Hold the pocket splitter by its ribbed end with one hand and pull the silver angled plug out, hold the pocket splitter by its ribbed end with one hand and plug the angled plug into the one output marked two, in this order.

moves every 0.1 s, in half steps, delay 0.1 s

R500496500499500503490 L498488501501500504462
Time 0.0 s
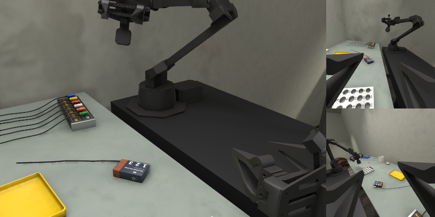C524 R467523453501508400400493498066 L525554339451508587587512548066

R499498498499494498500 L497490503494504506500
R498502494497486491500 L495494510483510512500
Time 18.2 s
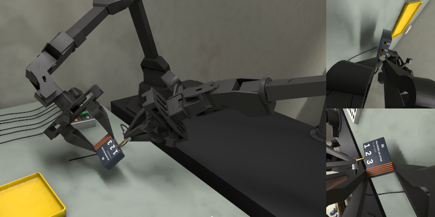C524 R463584394569571485427566481044 L474578391413548511452423458010

hold
hold
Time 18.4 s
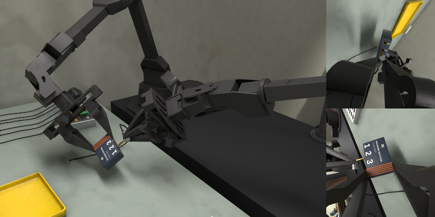C524 R463584394568571485427566482044 L474578391413548511452423457010

hold
R509484488 L486486486503496501500
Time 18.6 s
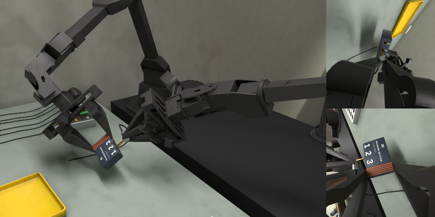C524 R462585394568571484427566482044 L474578391413548511453423457010

R506484487 L488490483503494501500
R504484488 L488494479504494499500
R503482490494498502500 L488496477504492499500
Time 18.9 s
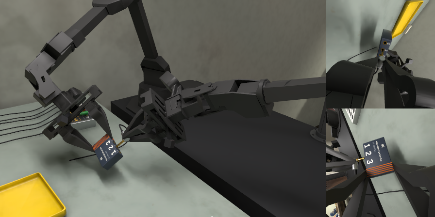C524 R462585394568571484427566482044 L474578391413548511452423457010

L491494480
R495484493494500502500 L491494482
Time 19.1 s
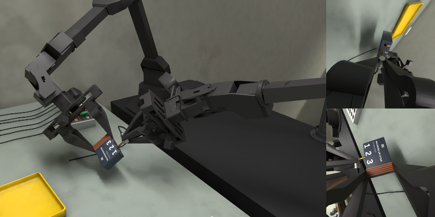C524 R463584394569571485427566481044 L473579391413549510452424456010

hold
R497482492 L490494482
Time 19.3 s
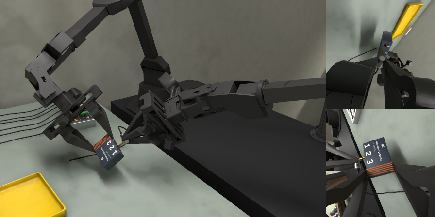C524 R463584394569571485427566481044 L473579390413549510452424456010

R499484492 L490492482
R504484492494498502500 L490490482
R506484492 L488488485501496502500
L488486485
R506484492
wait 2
R514480491496496499500 L481492475501494502500
